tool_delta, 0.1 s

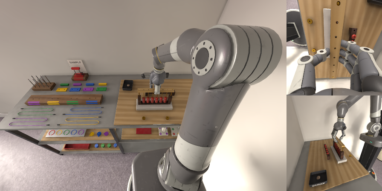R 89 570 547, 0 100 7, -2 -7 100, 24, tips 0 -23 175, 30 24 177, 0 24 177, -30 24 178. Base. Camera 773, 0 76 65, 100 0 0

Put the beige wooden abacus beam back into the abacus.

R500500505500500500486t500525489i500485495m500486495r500485495 B500500500
